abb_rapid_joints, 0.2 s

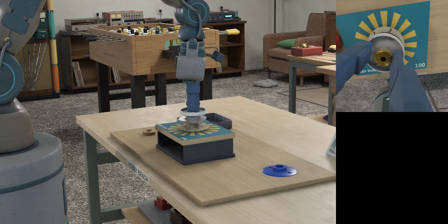R joints 3 24 111 0 46 -160, 526 -25 144, -1 0 -100, -40 -92 0, 35. Torso joints 145. Camera -70 -1352 460, 36 91 -22, 93 -37 -4
MoveAbsJ [3.0,23.7,110.5,0.3,46.1,-159.6], vmax, fine, tool0;
g_MoveTo 34.6;
Set_torso [144.9];

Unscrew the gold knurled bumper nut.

MoveAbsJ [2.7,23.2,111.0,-0.3,46.3,-145.9], vmax, fine, tool0;
